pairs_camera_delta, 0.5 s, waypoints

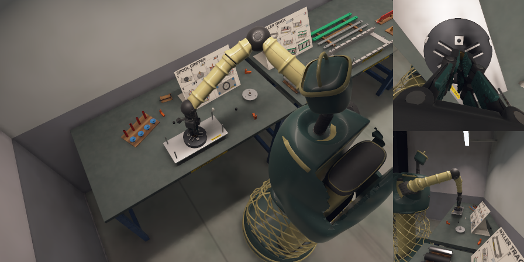R -16 1 1593, 11 54 83, 24 -83 51, 8. Base. Camera 2289, -11 -55 -83

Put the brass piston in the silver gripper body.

position x=+1 y=+8 z=+11 rotation rx=+0.1 ry=-0.1 rz=+0.1 grip=-8 | base forward=+0 left=+0 turn_left=+0.0
